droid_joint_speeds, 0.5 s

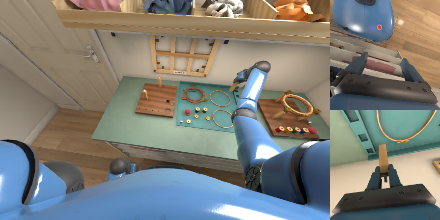R joints 30 51 60 10 -82 -20, 724 -537 959, 50 -8 -86, 15 99 0, 23. L joints -3 -46 136 0 -90 3, 161 212 737, 0 0 -100, 0 100 0, 94. Torso joints 612. Base. Camera 100 0 1525, 55 0 -84, 0 -100 0

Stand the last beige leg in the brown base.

[-0.33, -0.40, 0.78, -0.16, -0.34, 0.34, 0.87, 0.00, 0.00, 0.00, 0.00, 0.00, 0.00, 0.00, 0.000, 0.000, 0.000, 0.000]
